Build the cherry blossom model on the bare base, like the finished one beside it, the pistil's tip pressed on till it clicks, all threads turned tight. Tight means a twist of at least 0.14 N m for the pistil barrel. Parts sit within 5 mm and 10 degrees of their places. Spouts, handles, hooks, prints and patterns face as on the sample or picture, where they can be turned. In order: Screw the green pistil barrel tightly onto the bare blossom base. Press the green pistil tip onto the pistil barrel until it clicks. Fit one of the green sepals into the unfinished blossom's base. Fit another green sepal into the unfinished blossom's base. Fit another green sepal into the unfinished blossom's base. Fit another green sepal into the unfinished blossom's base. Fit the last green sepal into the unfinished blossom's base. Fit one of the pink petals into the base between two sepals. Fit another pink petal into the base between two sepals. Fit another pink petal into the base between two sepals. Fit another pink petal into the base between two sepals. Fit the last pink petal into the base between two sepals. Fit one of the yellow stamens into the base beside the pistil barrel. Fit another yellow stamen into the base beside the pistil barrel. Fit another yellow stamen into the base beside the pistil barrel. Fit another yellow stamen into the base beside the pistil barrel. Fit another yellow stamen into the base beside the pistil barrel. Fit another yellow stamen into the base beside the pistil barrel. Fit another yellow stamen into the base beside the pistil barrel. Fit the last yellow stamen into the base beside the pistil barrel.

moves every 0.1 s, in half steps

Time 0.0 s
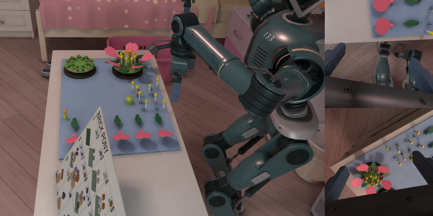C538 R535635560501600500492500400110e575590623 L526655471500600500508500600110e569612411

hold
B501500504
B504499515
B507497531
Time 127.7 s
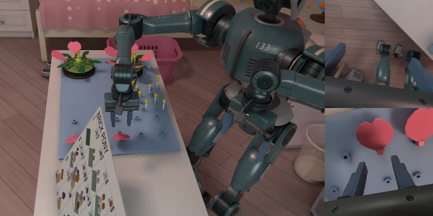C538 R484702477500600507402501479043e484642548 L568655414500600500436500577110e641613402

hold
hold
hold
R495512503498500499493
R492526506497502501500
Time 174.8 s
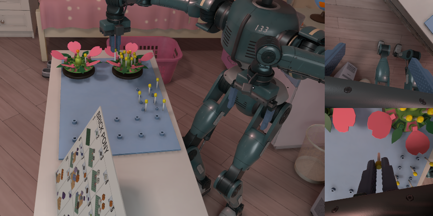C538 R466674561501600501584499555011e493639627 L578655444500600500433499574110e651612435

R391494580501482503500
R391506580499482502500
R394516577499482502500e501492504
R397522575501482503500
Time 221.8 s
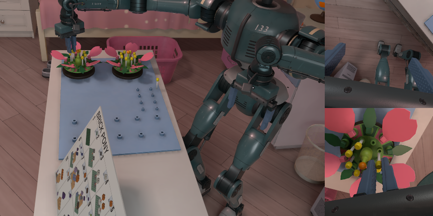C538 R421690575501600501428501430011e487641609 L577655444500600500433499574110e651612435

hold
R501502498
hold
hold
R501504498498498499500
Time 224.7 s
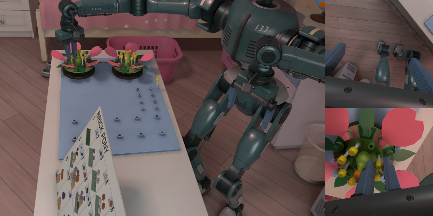C538 R421697575500600501429501430016e488643609 L578655444500600500433499574110e651612435

R500480500
R502456501500500500505
R511442497
R527444496500498500500
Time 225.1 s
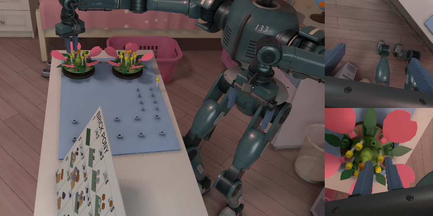C538 R423688574500600501429501429021e487641610 L578655444500600500433499574110e651612435

R556456489498492499500
R585470484498488499500
R612482480501486498500
R626490477501484498500
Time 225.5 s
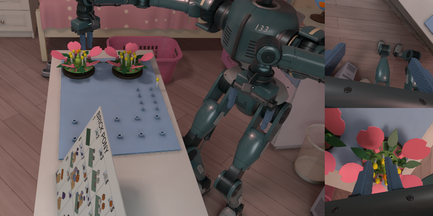C538 R442682571500600501436500424021e491640623 L577655444500600501433499574110e651612435

R633496475501482498500
R635500475499482497500
R633504475499484497500
R635508475499484497500
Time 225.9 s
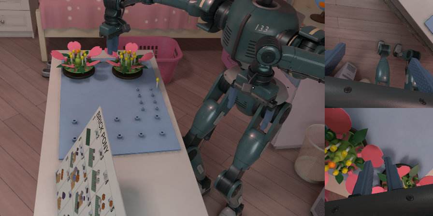C538 R469681566499600500445500416021e497639633 L578655444500600501433499574110e651612435

R635512475501484498500
R633518475501482498500
R633526473499482497500
R633536473499484497500
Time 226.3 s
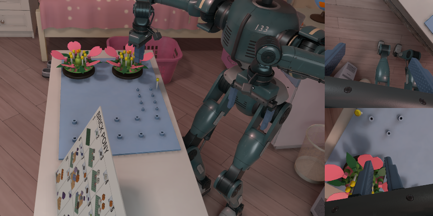C538 R497685560500600500456500410021e498639635 L577655444500600500433500574110e651612435

R615550477501486498500
R595560481501488498500e485522470
R561552487499492497500
R532536492499496497500
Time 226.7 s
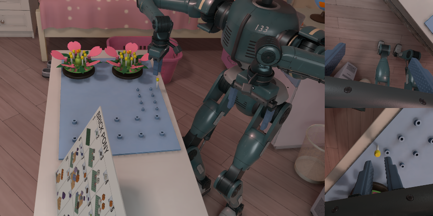C538 R514696557500600500463500407021e495644630 L578655444500600500433500574110e651612435

R511520497
hold
hold
hold
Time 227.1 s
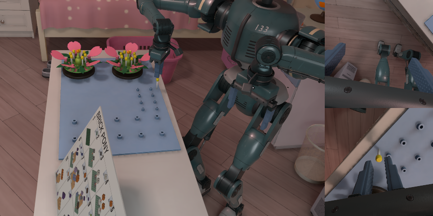C538 R515698557501600500463500407021e495645629 L577655444500600500433499574110e651612435

R500512500
R500524500
R500528500
R500526500
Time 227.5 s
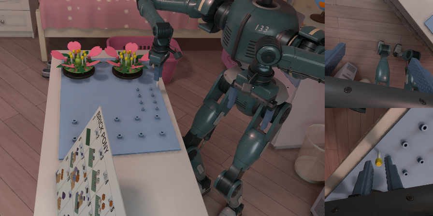C538 R515702557501600500463500407021e495646629 L577655444500600500433499574110e651612435

R500518500
R500510500
hold
hold
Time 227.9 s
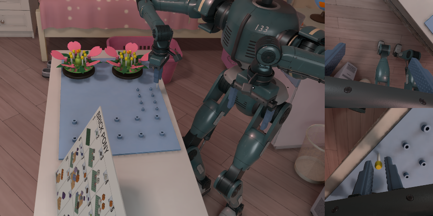C538 R515704557501600500463500407021e495647629 L577655444500600500433499574110e651612435

R500500500500500500479
hold
hold
hold
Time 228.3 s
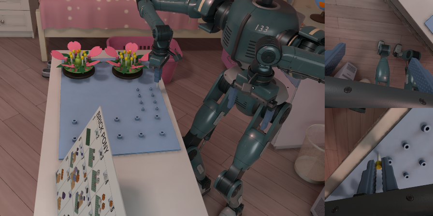C538 R515704557501600500463500407011e495647629 L577655444500600500433499574110e651612435

hold
hold
R500476500
R500450500
R496430501500498500500
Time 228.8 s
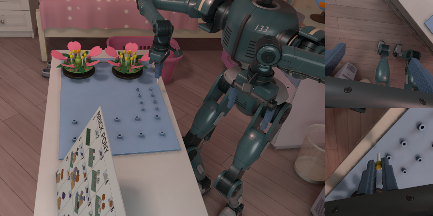C538 R515697557501600500463500407011e495645629 L578655444500600500433499574110e651612435

R486418504
R460414508502494501500
R430414513502492501500
R401426518500488500500
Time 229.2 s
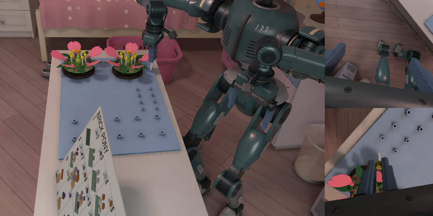C538 R504680559501600500468500405011e495640631 L578655444500600500433499574110e651612435

R382442520500486500500
R370462522500484500500
R368478522499484502500
R368492522501484503500
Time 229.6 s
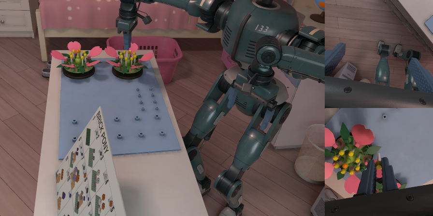C538 R478672563501600500479500402011e496638633 L577655444500600500433499574110e651612435

R371500520501484503500
R367508521501484503500
R367514521501484503500e481500462
R368520522501484503500
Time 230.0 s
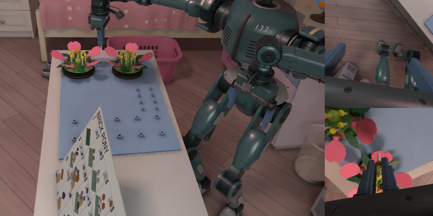C538 R450674568502600501490501400011e493638627 L577655444500600500433499574110e651612435

R371526520501486504500
R387536517501488504500
R409544514501490503500
R441550508501492503500
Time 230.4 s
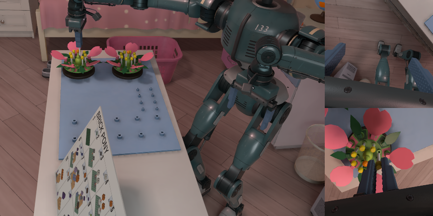C538 R429681572501600500498500400011e489639615 L577655444500600500433500574110e651611435

R470554503
R487550500
R496536501
R500520500
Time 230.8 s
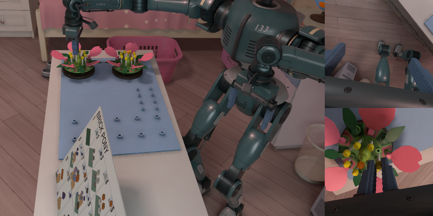C538 R427690572500600501500501400011e488642613 L577655444500600500433499574110e651611435

hold
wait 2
R500502500
R500508500
R500510500
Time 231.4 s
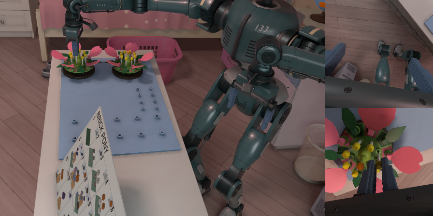C538 R427691572500600501499501400011e489642613 L578655444500600500433499574110e651611435

R500510500
R500510500
R500510500
R500510500
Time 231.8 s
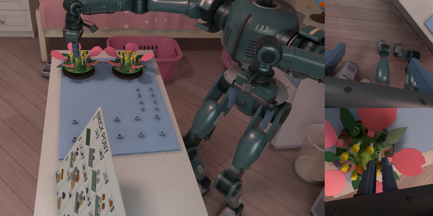C538 R427693572500600501500501400011e489643613 L577655444500600500433499574110e651611435

R500510500
R500510500
R500512500
R500512500
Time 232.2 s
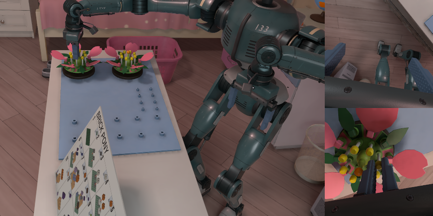C538 R427695572500600501500501400011e489644613 L578655444500600500433499574110e651611435

R500510500
R500510500
R500512500
R498512499
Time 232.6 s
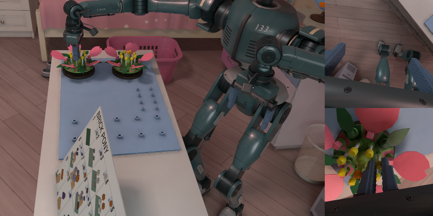C538 R427696572500600501500501400011e489644613 L578655444500600500433499574110e651611435

R498516499
R498518499
R498502499
hold
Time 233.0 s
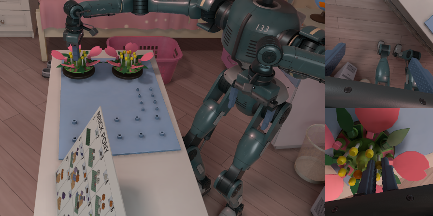C538 R427696572500600501500501400011e489644613 L578655444500600500433499574110e651611435

hold
hold
hold
hold
R500502500500500500510
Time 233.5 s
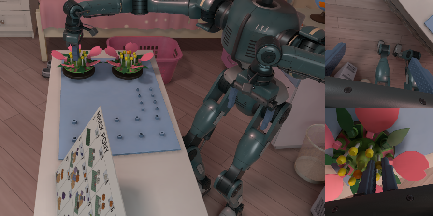C538 R427696572500600501500501400011e489644613 L578655444500600500433499574110e651611435

R500502500500500500505
hold
hold
R500488500
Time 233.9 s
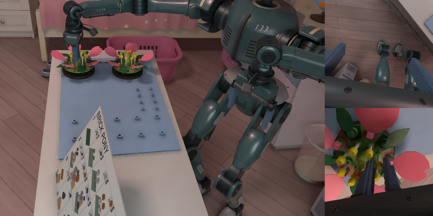C538 R427697572500600501500501400016e489644613 L578655444500600500433499574110e651611435

R500468500
R502448501
R506436502
R517428506500500500540
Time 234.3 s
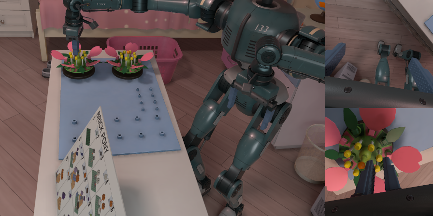C538 R427687572500600501500501400016e488641614 L577655444500600500433500574110e651611435

R536424512500500500540
R556422521500500500540
R574422525500500500540
R578426526500500500540
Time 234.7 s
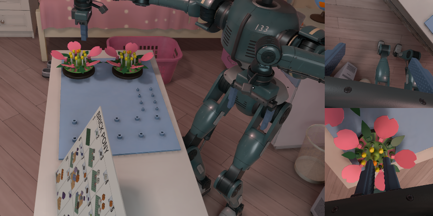C538 R438671576499600501500501400016e491637623 L577655444500600500433499574110e651611435

R574430525500500500540
R557444519501500498540
R536460512501500498540
R517476506501500498540
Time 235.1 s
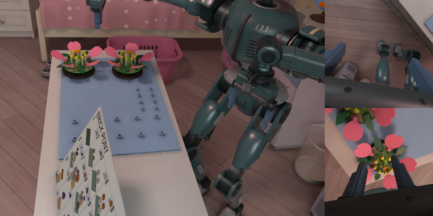C538 R450659580499600501500501400046e495634631 L578655444500600500433499574110e651611435

R506490502501500498540
R503498499501500498540
R501500498500500500536
hold
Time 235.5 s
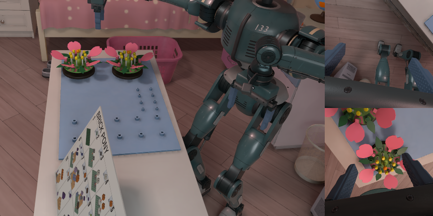C538 R451657580500600501499501400082e495634631 L577655444500600500433499574110e651611435

hold
hold
hold
hold
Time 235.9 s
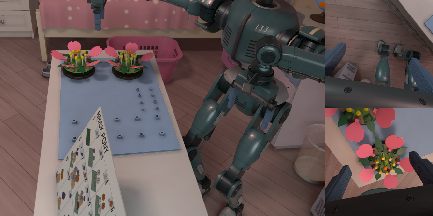C538 R451657580499600501499501400100e495634631 L577655444500600500433499574110e651611435

hold
hold
hold
hold
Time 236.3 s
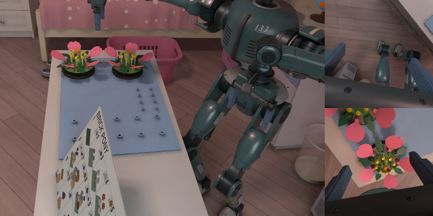C538 R451657580499600501499501400100e495634631 L577655444500600500433499574110e651611435

hold
hold
hold
hold
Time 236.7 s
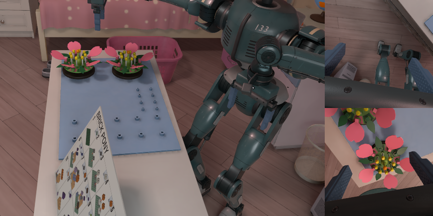C538 R451657580500600501499501400100e495634631 L577655444500600500433499574110e651611435

done
